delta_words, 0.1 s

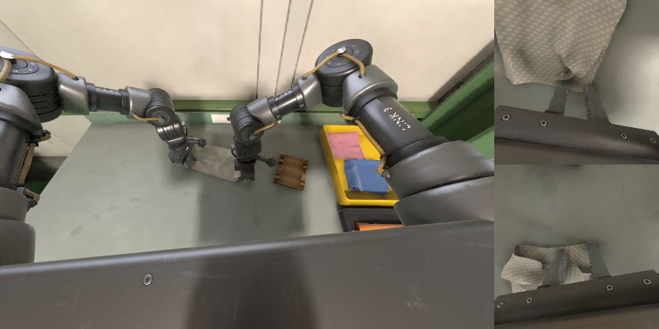R 0 591 313, 0 100 0, 4 0 -100, 33. L -244 591 382, 0 100 1, -25 1 -97, 27. Base. Head -5 58. Camera 605, 0 85 53, 100 0 0

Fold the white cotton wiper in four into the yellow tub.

R down 3 away 1 tipaway 0 open 1 L down 3 tipaway 0 B500500500 E500500
